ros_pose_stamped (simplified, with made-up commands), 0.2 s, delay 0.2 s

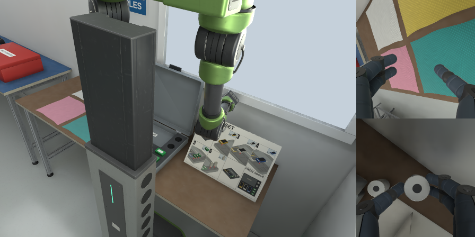R 548 -82 133, 36 11 -92, 64 -76 16, 32, tips 0 -24 144, 12 24 146, -12 26 146. L 247 549 185, 29 51 -81, -37 -72 -59, 60, tips 0 39 146, 12 -38 147, -12 -38 147. Base. Camera -558 -476 982, 70 40 -59, 55 -83 9
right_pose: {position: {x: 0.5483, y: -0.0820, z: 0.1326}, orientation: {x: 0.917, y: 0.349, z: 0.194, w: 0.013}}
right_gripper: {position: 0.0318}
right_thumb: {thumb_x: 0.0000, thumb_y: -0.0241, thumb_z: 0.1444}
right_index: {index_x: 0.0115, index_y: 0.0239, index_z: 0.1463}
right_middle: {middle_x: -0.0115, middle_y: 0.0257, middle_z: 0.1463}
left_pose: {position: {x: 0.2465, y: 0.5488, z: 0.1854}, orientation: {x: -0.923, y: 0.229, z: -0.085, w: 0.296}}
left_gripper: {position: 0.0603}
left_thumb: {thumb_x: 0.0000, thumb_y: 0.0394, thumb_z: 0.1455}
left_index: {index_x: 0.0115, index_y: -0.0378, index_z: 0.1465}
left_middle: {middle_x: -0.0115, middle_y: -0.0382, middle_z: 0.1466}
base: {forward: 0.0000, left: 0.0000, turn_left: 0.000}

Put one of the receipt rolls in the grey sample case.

right_pose: {position: {x: 0.5416, y: -0.0985, z: 0.1855}, orientation: {x: 0.895, y: 0.382, z: 0.230, w: 0.021}}
right_gripper: {position: 0.0172}
right_thumb: {thumb_x: 0.0000, thumb_y: -0.0110, thumb_z: 0.1404}
right_index: {index_x: 0.0115, index_y: 0.0128, index_z: 0.1427}
right_middle: {middle_x: -0.0115, middle_y: 0.0131, middle_z: 0.1427}
left_pose: {position: {x: 0.2469, y: 0.5489, z: 0.1851}, orientation: {x: -0.923, y: 0.229, z: -0.085, w: 0.296}}
left_gripper: {position: 0.0601}
left_thumb: {thumb_x: 0.0000, thumb_y: 0.0398, thumb_z: 0.1455}
left_index: {index_x: 0.0115, index_y: -0.0376, index_z: 0.1465}
left_middle: {middle_x: -0.0115, middle_y: -0.0386, middle_z: 0.1466}
